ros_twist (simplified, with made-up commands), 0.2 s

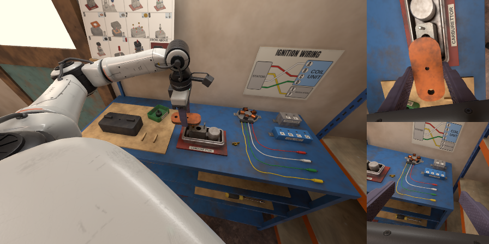R 382 -254 358, 73 47 -50, 56 -82 5, 128. L 440 319 141, 19 4 -98, -83 -52 -18, 56. Base. Head 42 43. Camera 132 56 493, 54 49 -68, 67 -74 0

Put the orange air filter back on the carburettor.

right_twist: {linear: {x: 0.000, y: 0.000, z: 0.000}, angular: {x: 0.00, y: 0.00, z: 0.00}}
right_gripper: {position: 0.128}
left_twist: {linear: {x: 0.119, y: -0.148, z: 0.057}, angular: {x: -0.14, y: 0.54, z: -0.04}}
left_gripper: {position: 0.050}
cmd_vel: {linear: {x: 0.000, y: 0.000}, angular: {z: 0.00}}
head: {pan: 0.00, tilt: 0.00}
